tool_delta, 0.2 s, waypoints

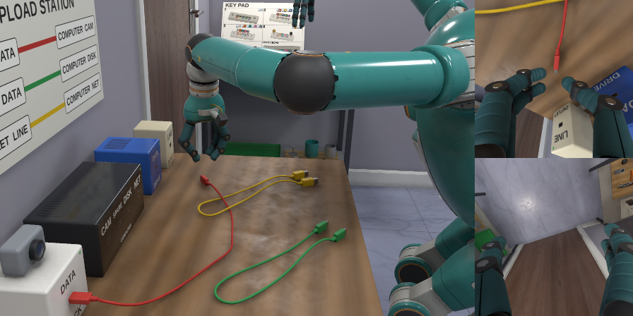R 211 175 1569, 0 100 0, -39 0 -92, 126, tips 0 -75 146, 12 74 147, -12 74 147. L -71 401 1006, -3 99 17, -87 6 -49, 20, tips 0 19 145, 12 -18 146, -12 -18 147. Base. Camera 474, 0 38 93, 100 -1 0

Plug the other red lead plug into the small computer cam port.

R500500500 L508500502500500502499t500500500i500500500m500501500 B500500500
